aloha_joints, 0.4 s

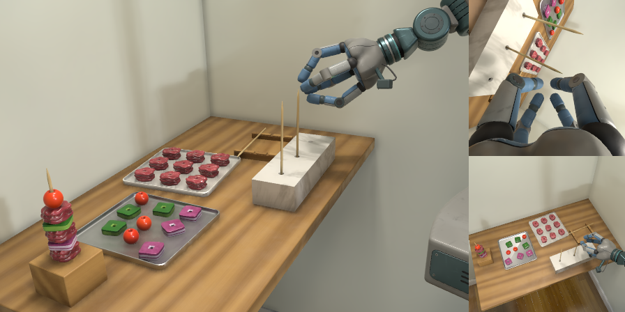R joints 117 -107 25 109 -46 -5 -8, 520 3 201, 67 61 -42, 57 -6 82, 26, tips 0 -22 158, 22 0 157, 0 22 157, -22 0 157. Torso joints 511. Base. Camera -132 828 507, 68 -62 -40, -69 -72 -5
[2.038, -1.864, 0.432, 1.906, -0.807, -0.082, -0.142, 0.16, 0.000, -0.022, 0.158, 0.022, 0.000, 0.157, 0.000, 0.022, 0.157, -0.022, 0.000, 0.157, 0.511, 0.000, 0.000, 0.000]

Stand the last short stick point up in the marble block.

[1.819, -1.793, 0.438, 1.674, -0.583, 0.254, -0.136, 0.16, 0.000, -0.023, 0.158, 0.022, 0.000, 0.157, 0.000, 0.022, 0.157, -0.022, 0.000, 0.157, 0.511, 0.000, 0.000, 0.000]
